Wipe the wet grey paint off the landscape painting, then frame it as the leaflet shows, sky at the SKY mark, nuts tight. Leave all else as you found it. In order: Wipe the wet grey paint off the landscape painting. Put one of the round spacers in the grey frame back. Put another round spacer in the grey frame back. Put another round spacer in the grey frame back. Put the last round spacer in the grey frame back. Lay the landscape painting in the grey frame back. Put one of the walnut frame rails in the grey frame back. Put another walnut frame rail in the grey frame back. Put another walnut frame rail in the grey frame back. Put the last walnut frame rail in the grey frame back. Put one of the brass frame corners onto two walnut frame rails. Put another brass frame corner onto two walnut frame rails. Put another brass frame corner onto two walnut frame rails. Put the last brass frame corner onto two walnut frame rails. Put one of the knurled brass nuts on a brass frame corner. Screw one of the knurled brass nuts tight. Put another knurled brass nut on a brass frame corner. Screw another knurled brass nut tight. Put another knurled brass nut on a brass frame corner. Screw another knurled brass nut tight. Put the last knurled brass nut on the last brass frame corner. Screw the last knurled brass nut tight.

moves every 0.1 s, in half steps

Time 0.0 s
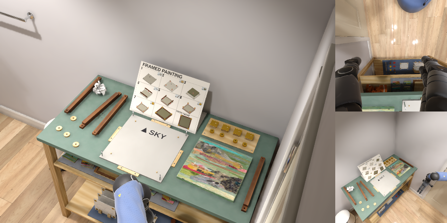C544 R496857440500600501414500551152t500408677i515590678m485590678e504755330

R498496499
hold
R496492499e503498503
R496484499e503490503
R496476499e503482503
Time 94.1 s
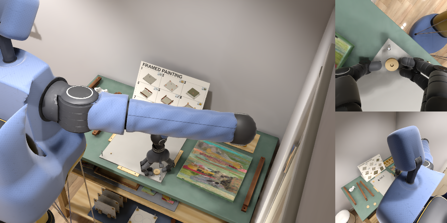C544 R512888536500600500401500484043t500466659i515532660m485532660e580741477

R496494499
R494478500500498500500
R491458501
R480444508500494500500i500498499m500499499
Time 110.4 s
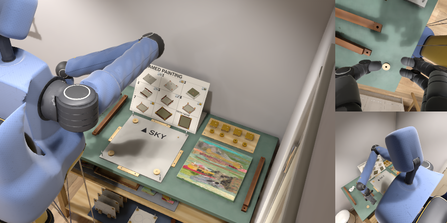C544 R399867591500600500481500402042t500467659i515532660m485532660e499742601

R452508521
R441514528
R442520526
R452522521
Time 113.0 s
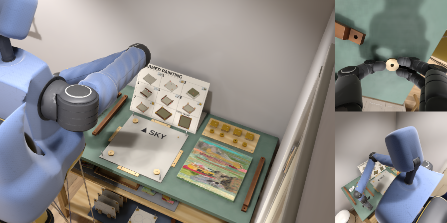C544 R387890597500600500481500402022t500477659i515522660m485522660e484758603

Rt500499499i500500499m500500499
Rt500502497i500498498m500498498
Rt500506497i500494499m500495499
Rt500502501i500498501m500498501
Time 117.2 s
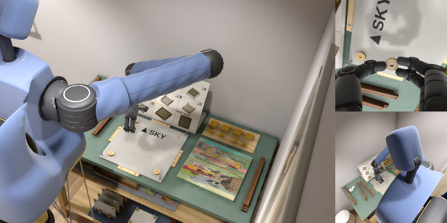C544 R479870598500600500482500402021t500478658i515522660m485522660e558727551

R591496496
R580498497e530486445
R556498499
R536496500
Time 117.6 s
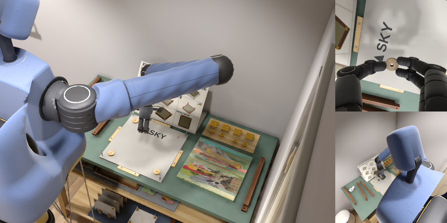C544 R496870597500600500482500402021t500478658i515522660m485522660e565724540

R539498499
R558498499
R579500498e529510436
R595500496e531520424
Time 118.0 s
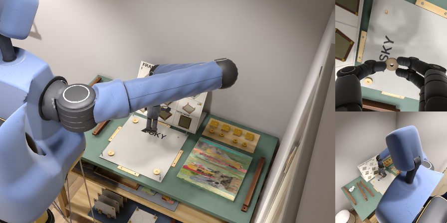C544 R508870598500600500482500402021t500478658i515522660m485522660e569724531

R593502495e526514433
R582502497
R568502501
R552504502
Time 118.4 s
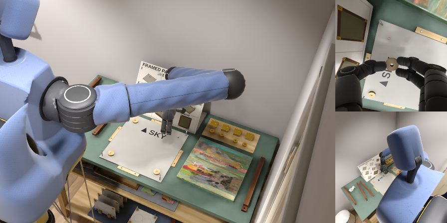C544 R525871597500600500482500402021t500478659i515522660m485522660e574726520

R540502501
R529506497
R516512497
R507514498
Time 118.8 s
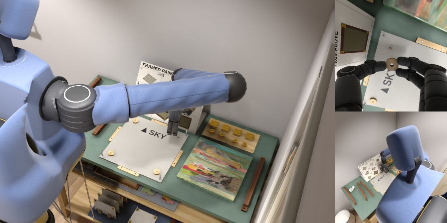C544 R533873597500600500482500402021t500478659i515522660m485522660e574726517

R502510501
R498502499
hold
hold
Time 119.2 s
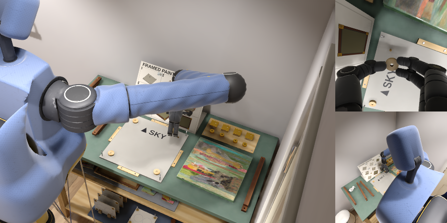C544 R534875597500600500482500402021t500478659i515522660m485522660e574727518

hold
hold
hold
R506510500
R515522499
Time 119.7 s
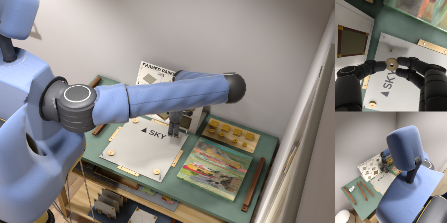C544 R535877597500600500481500402021t500478659i515522660m485522660e574728518

R522530499
R522528499
R517524500
R511520500e497508508
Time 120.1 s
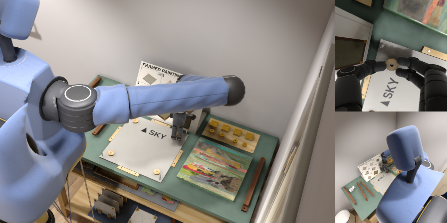C544 R539883598500600500482500402021t500478659i515522660m485522660e574731518

R504516499e497506508
R501512498
R498508499
R498504499
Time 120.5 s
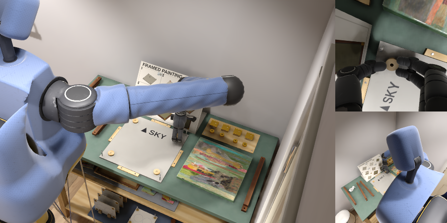C544 R540886598500600500482500402021t500478659i515522660m485522660e574732519

R498500499
R496500499
R496500499
R499500497
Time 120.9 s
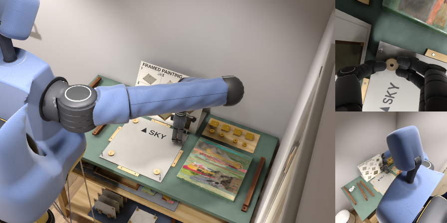C544 R540887598500600500482500402021t500478659i515522660m485522660e574733519

R498500499
hold
R496498501
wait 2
R498500499
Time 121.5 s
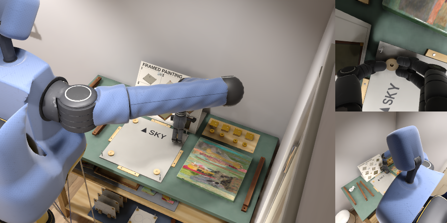C544 R540887598500600500482500402021t500478659i515522660m485522660e573733519

R498502499t500505498i500496499m500496499
Rt500502499i500499499m500499499
Rt500499500i500501500m500501500
Rt500497500i500502500m500502500
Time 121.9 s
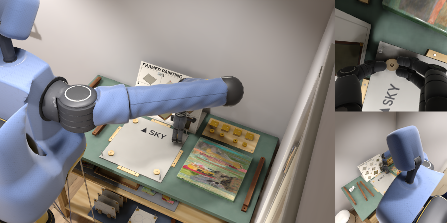C544 R540888598500600500482500402022t500478658i515522660m485522660e573733519

Rt500496500i500504500m500504500
Rt500494500i500505500m500505500
Rt500490500i500509500m500509500
Rt500492501m500507500
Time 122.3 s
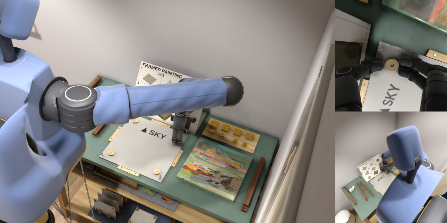C544 R540888598500600500482500402037t500470658i515529660m485529660e573733519

hold
Rt500498500
R496494499
R496478499
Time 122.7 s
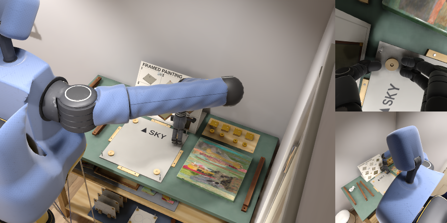C544 R540887598500600500482500402044t500466659i515532660m485532660e573733519

R498458499
R498442499
R496436499
R496440499
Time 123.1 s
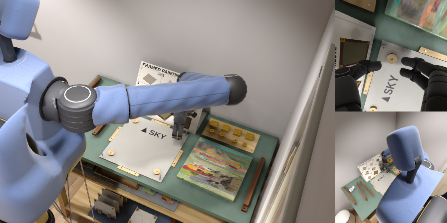C544 R540876598500600501482501402044t500466658i515533660m485532660e575728516

R498450499
R497462501
R497470501
R496484499
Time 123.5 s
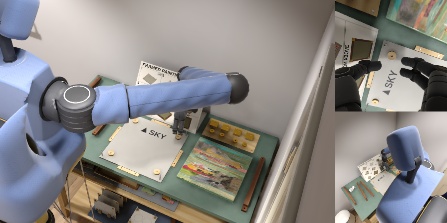C544 R540869598500600501482501402044t500466658i515533660m485532660e576724514

Re499496504
hold
hold
hold
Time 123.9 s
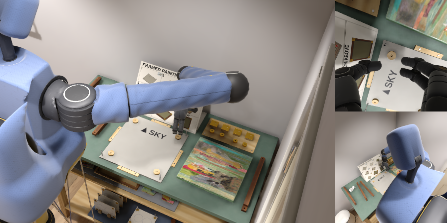C544 R540869598500600500482500402044t500466658i515533660m485532660e576723514

R498496499t500493507i500507506m500507506
Rt500477517i500525516m500525516
Rt500458519i500545518m500545518
Rt500455512i500548511m500549511
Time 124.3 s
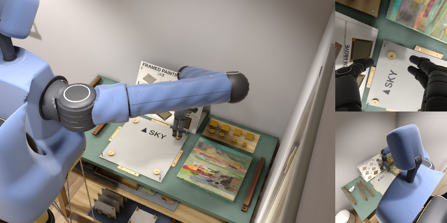C544 R540869598500600500482500402109t500435678i515567679m485567678e576723514

hold
Rt500482498i500514499m500514499
Rt500492498i500504499m500504499
hold
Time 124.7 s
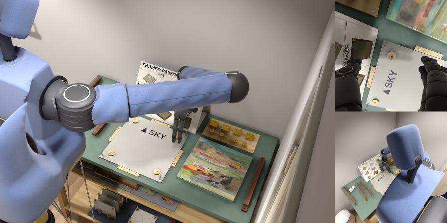C544 R540869598500600500482500402152t500409677i515589679m485590678e576723514

R501494498500502500500t500503499i500497499m500497499
R517488495499516502500t500511500i500489500m500488500
R536480494501532503500t500511500i500489500m500488500
R557476488502548505500t500510500i500489500m500489500
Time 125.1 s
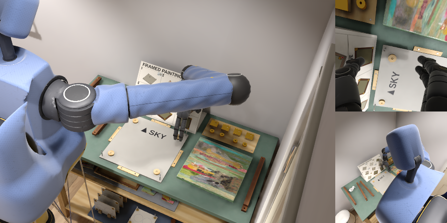C544 R546866597499600501467500406136t500419677i515579679m485578678e577723511

R569474484502558505500t500508499i500491499m500491499
R562482486502552505500t500506499i500496499m500496499
R546490491501538504500t500505500i500496500m500497500
R536496494501532503500t500498501i500497501m500497501e504504478
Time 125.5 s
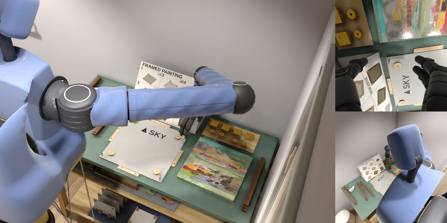C544 R558864595495600503437499422122t500427677i515572678m485572678e579724500

R538496494502534501500t500498500i500498500m500499500e504504478
R546496491504540501500t500499500i500499500m500498500e504504470
R551496488503542503500t500506500i500496500m500496500
R542498489503536503500t500502500i500499500m500499500
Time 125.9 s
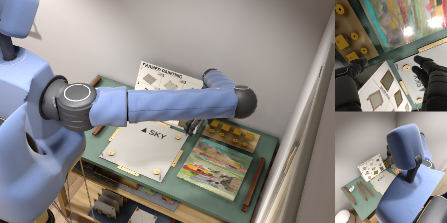C544 R568864593494600506418499443118t500428677i515569678m485568678e580724494

R535498491502530501500t500502500i500501500m500501500
R536494494504534501500
R546496491504540501500m500502500
R543498488504536501500
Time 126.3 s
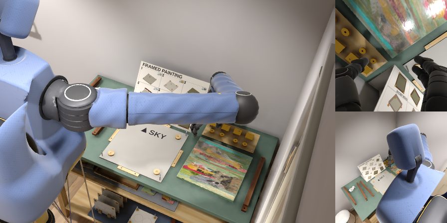C544 R577864592495599510406498466119t500428677i515570678m485570678e581726489

R532496492504528499500
R527496495503526499500
R530496494503528499500
R536496494504532499500
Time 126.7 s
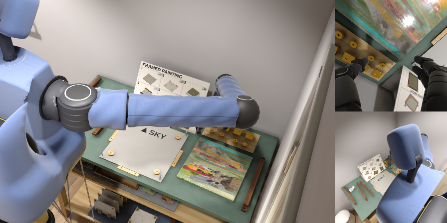C544 R584864591497599513401499486119t500428677i515570678m485570678e581727484

R539496491504534499500
R535498491504532501500e501502492
R528496493503526499500e500502494
R525496494503522499500e500506494
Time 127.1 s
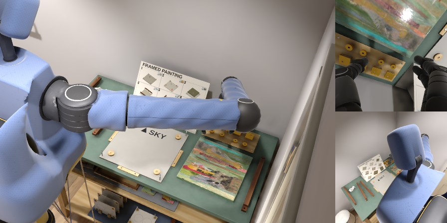C544 R592864590500599515400499507119t500428677i515570678m485570678e581727481

R526496492503524499500e500510494
R539498493504534499500e500508494
R550498490505544498500
R551500488505546498500
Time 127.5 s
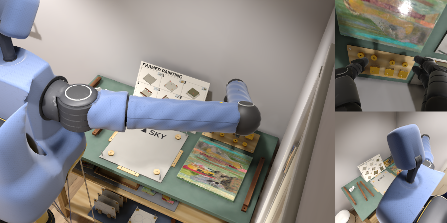C544 R601864588504598517406498534119t500428677i515570678m485570678e581728478

R544500490505540498500
R534500493503530499500
R523502495503522499500
R511508498503514499500
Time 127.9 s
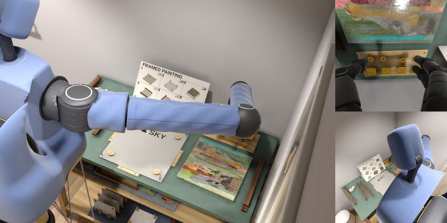C544 R608865587508598518415497552119t500428677i515570678m485570678e581730477

R506512496501508498500
R501508498
R498500499
hold
hold
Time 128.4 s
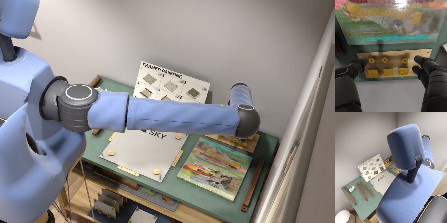C544 R609867587509598518416498554119t500428677i515570678m485570678e581731477

hold
hold
hold
R498494499
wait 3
R494518498
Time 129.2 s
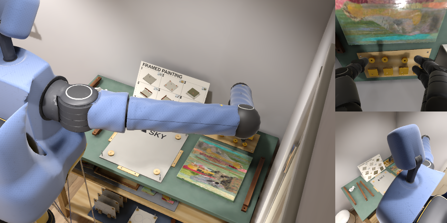C544 R609867587509598518416498554119t500428677i515570678m485570678e581731477

R492540497
R492558497e497524527
R492562497
R492554497503500499500
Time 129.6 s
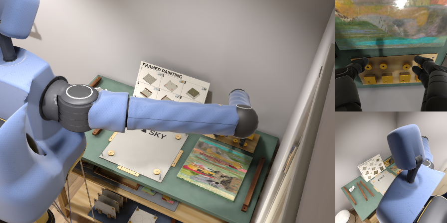C544 R608878587509598518416498554119t500428677i515570678m485570678e580735481

R492542493
R490520486
R486506480
R484498473
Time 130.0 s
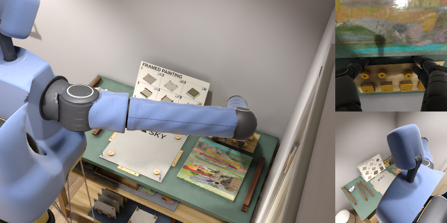C544 R607884584509598519416498554119t500428677i515570678m485570678e580738480

R482500468
R476502460t500500499
R471502451500498500500
R467502444e500494460
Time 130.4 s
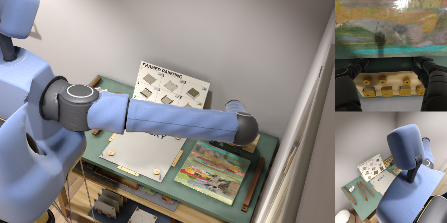C544 R603885577510598519416498554119t500428677i515571678m485570678e580737472

R466500441e500492460
R464500440500498500500t500499500
R464500440
R466500441
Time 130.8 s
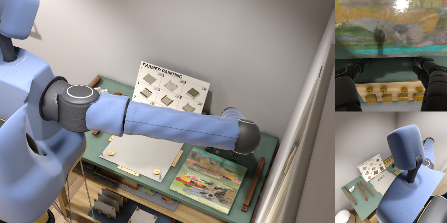C544 R596885565510598519415498553120t500428676i515571678m485570678e580735462

R467500444
R468500446498498499500i500499500
R471500451
R475500462500498500500
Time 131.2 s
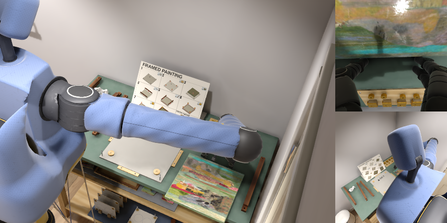C544 R591885555509598519415498552120t500428676i515571678m485570678e579734452

R483498471500498500500
R490490486
R496482499
R501478504i500499500
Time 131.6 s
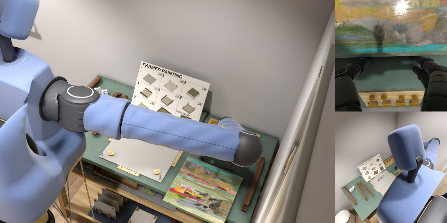C544 R589884551509598519414498552120t500428676i515571678m485570678e578733448

R501478504t500505500i500495500m500496500
R499470504t500512500i500488500m500488500
R497458501t500512500i500488500
R498448499t500509500i500488500m500488500e498482487
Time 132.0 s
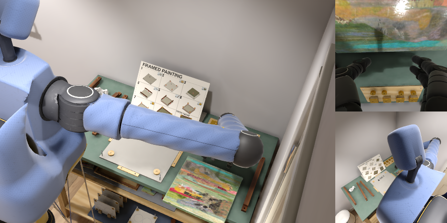C544 R589878552509598519414498552101t500437676i515561678m485561678e578731446

R498444499t500505500i500488500m500488500
R498446499t500504500i500488500m500488500
R498454499t500505500i500488500m500488500
R497464501t500508500i500495500m500495500
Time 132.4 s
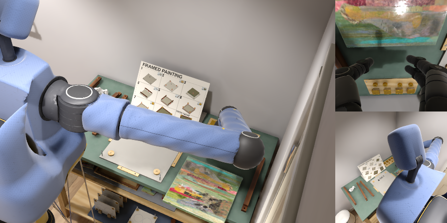C544 R589868552509598520414498552082t500443676i515547678m485548678e577728442

R498474499t500509500i500496500m500495500
R498484499t500501500i500499500m500499500
Rt500502500i500495500m500495500
Rt500503500i500498500m500499500
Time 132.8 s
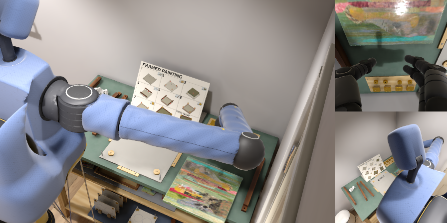C544 R589865552509598519414498552073t500449676i515544678m485544678e577727441

Rt500505500i500499500m500499500
Rt500505500
Rt500502500i500499500m500499500 B500502500
Ri500501500m500501500 B498512500
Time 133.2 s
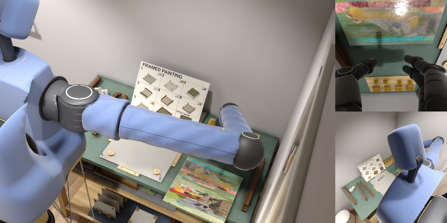C544 R589865552509598519414498552066t500454676i515542678m485543678e577727441

Rt500502500 B494526500
Ri500501500 B492535500
B492535500
B495525500
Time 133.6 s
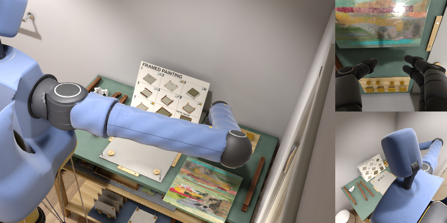C544 R576864555509598519414498552065t500455676i515543678m485543678e564727443

B497511497
B496507486
B492512470
B488520453
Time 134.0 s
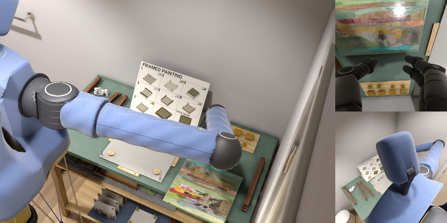C544 R576867546509598518417498555065t500455676i515543678m485543678e557727436

B486525441
B484530432
B483532428
B483531430
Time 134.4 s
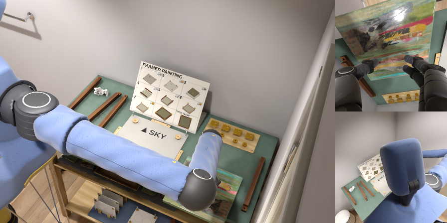C544 R567864505514598517428498570065t500455676i515543678m485543678e531727399

B485527436
B487522447
B490516462
B494508479
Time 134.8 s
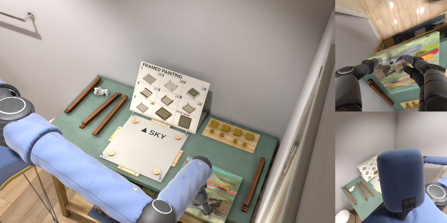C544 R558865474516598515440498580065t500455676i515543678m485543678e505727375

hold
hold
hold
hold
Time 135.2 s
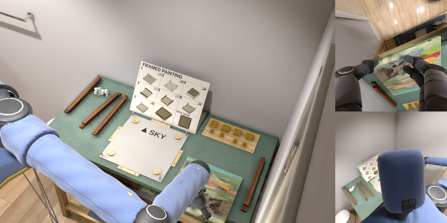C544 R557865471516598514441498581065t500455676i515543678m485543678e503727373

hold
hold
hold
hold
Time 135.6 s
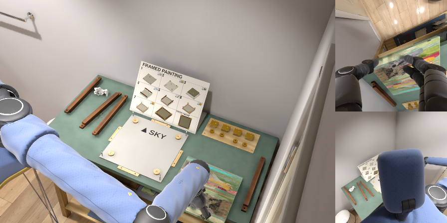C544 R557865471516598514441498581065t500455676i515543678m485543678e503727373

R497498501500498500500
R496496501498486495500
R493496502498472489500
R489496502497454480500
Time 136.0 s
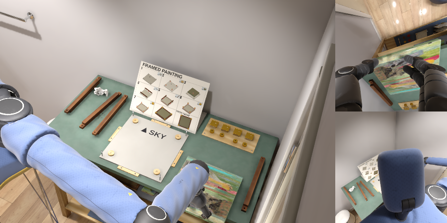C544 R557865471518597515433501574065t500455676i515543678m485543678e502727372

R487496502496442475500
R487496502495434473500
R487498502494430470500
R488498504494428468500
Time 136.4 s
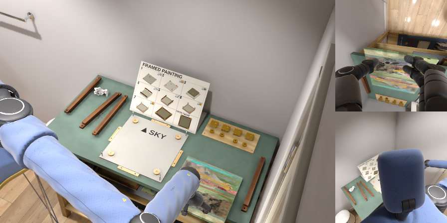C544 R555865472528594521409519537065t500455676i515543678m485543678e498726366

R489498502496428471500
R487498502496428471500
R487498502496428471500
R489498502496428471500
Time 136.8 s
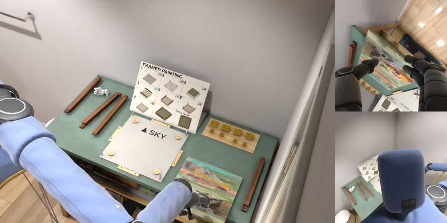C544 R553865473533588533409539486065t500455676i515543678m485543678e492725360

R489498500496430471500
R489498500497436473500
R489498500498440476500
R493496502497448478500
